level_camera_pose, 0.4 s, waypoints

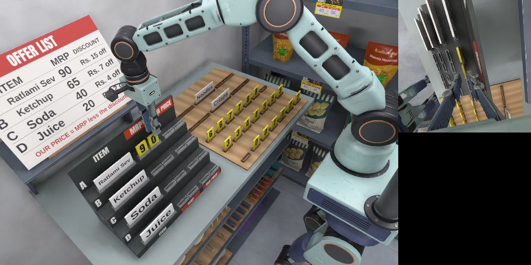R -204 594 634, 0 100 0, -76 0 65, 20. Base. Camera 847, -7 70 71, 100 10 0
R449649409500600500424500565020 B500500500

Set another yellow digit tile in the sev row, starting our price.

R463648420500600499424500565020
